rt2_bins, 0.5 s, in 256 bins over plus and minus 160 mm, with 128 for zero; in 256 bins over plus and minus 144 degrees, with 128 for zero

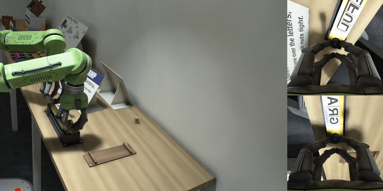R 418 -141 72, 0 0 -100, 93 35 0, 20, tips 17 -18 146, 18 19 146, -18 5 145, -18 -4 145. L 321 75 71, 0 0 -100, -70 -72 0, 21, tips 20 19 146, 18 -18 146, -18 -5 145, -18 5 145. Base. Camera 442 -907 600, 25 87 -43, 97 -19 18

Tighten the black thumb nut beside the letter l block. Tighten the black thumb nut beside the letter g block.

0 128 128 128 128 128 129 244 128 128 128 128 128 128 128 128 128 128 128 128 128 128 128 128 128 129 243 128 128 128 128 128 128 128 128 128 128 128 128 128 128 128
